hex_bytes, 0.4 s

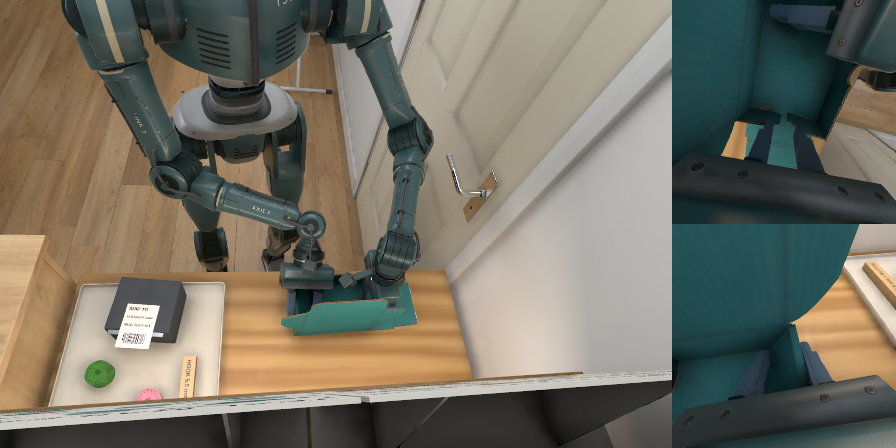R 63 845 297, 0 63 -78, -98 -16 -12, 45. L 213 815 348, 1 100 -1, -13 1 99, 28. Base. Camera 875, 14 83 54, 99 -16 0

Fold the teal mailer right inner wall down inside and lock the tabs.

80684E7FE7F88017FAABC800800800800800800BAD800800800
